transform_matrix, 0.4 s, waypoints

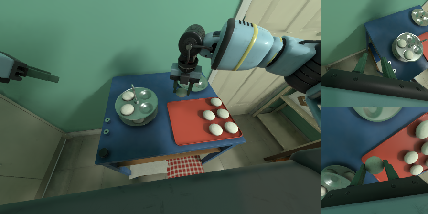R 545 -152 906, 0 -1 -100, -35 -94 1, 51. L 548 318 1029, 48 -36 -80, -60 -80 0, 40. Base. Camera 206 -10 1249, 60 -8 -79, -13 -99 0
right matrix: 0.935 -0.355 0.001 0.545 -0.355 -0.935 -0.008 -0.152 0.004 0.007 -1.000 0.906; gripper: 0.051
left matrix: 0.640 -0.601 0.479 0.548 -0.484 -0.799 -0.357 0.318 0.597 -0.003 -0.802 1.029; gripper: 0.040
base: 0.000 0.000 0.000

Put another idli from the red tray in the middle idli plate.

right matrix: 0.998 -0.061 0.004 0.564 -0.061 -0.998 -0.003 -0.018 0.004 0.002 -1.000 0.941; gripper: 0.046
left matrix: 0.640 -0.601 0.479 0.548 -0.483 -0.799 -0.358 0.318 0.598 -0.003 -0.802 1.029
